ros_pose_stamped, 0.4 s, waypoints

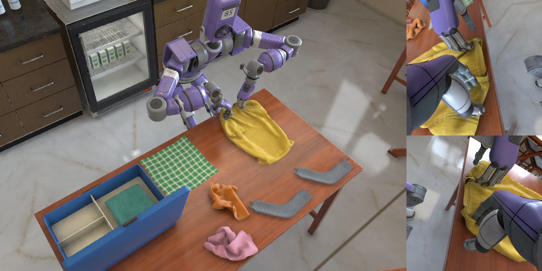R 340 -104 28, -7 -20 -98, 34 92 -21, 40, tips 15 18 124, 21 75 125, 4 72 125, -12 73 121. L 339 62 29, -7 19 -98, -34 92 20, 41, tips 15 -18 124, 21 -75 125, 4 -75 125, -12 -73 121. Base. Camera 1343 -1045 1486, -49 41 -77, 61 79 3
right_pose: {position: {x: 0.3403, y: -0.1040, z: 0.0282}, orientation: {x: -0.174, y: -0.979, z: 0.104, w: 0.019}}
right_gripper: {position: 0.0405}
right_thumb: {thumb_x: 0.0150, thumb_y: 0.0183, thumb_z: 0.1243}
right_index: {index_x: 0.0206, index_y: 0.0752, index_z: 0.1250}
right_middle: {middle_x: 0.0039, middle_y: 0.0723, middle_z: 0.1251}
right_ring: {ring_x: -0.0123, ring_y: 0.0732, ring_z: 0.1214}
left_pose: {position: {x: 0.3389, y: 0.0624, z: 0.0290}, orientation: {x: 0.173, y: -0.980, z: -0.099, w: 0.018}}
left_gripper: {position: 0.0414}
left_thumb: {thumb_x: 0.0148, thumb_y: -0.0184, thumb_z: 0.1242}
left_index: {index_x: 0.0209, index_y: -0.0749, index_z: 0.1251}
left_middle: {middle_x: 0.0042, middle_y: -0.0747, middle_z: 0.1249}
left_ring: {ring_x: -0.0122, ring_y: -0.0732, ring_z: 0.1212}
base: {forward: 0.0000, left: 0.0000, turn_left: 0.000}

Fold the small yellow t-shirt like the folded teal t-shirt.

right_pose: {position: {x: 0.3403, y: -0.1039, z: 0.0297}, orientation: {x: -0.174, y: -0.979, z: 0.104, w: 0.019}}
right_gripper: {position: 0.0409}
right_thumb: {thumb_x: 0.0151, thumb_y: 0.0182, thumb_z: 0.1244}
right_index: {index_x: 0.0211, index_y: 0.0744, index_z: 0.1253}
right_middle: {middle_x: 0.0038, middle_y: 0.0742, middle_z: 0.1252}
right_ring: {ring_x: -0.0123, ring_y: 0.0746, ring_z: 0.1213}
left_pose: {position: {x: 0.3389, y: 0.0623, z: 0.0300}, orientation: {x: 0.173, y: -0.980, z: -0.099, w: 0.018}}
left_gripper: {position: 0.0401}
left_thumb: {thumb_x: 0.0148, thumb_y: -0.0194, thumb_z: 0.1242}
left_index: {index_x: 0.0209, index_y: -0.0749, index_z: 0.1248}
left_middle: {middle_x: 0.0044, middle_y: -0.0754, middle_z: 0.1253}
left_ring: {ring_x: -0.0122, ring_y: -0.0747, ring_z: 0.1211}
